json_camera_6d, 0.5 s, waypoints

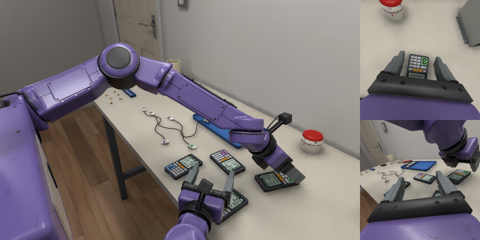R 83 135 626, 36 -48 80, 93 15 -33, 80. L 302 132 693, 70 52 49, 24 48 -84, 76. Camera 1299, -4 -86 -50
{"right": {"position": [0.083, 0.135, 0.626], "rotation": [-0.039, -0.865, -0.501, 0.932, 0.149, -0.330], "gripper": 0.080}, "left": {"position": [0.302, 0.132, 0.693], "rotation": [0.671, -0.711, -0.210, 0.243, 0.479, -0.844], "gripper": 0.076}}

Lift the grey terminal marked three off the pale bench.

{"right": {"position": [0.084, 0.135, 0.626], "rotation": [-0.039, -0.865, -0.501, 0.932, 0.149, -0.330], "gripper": 0.080}, "left": {"position": [0.307, 0.150, 0.705], "rotation": [0.671, -0.711, -0.210, 0.243, 0.479, -0.843], "gripper": 0.076}}
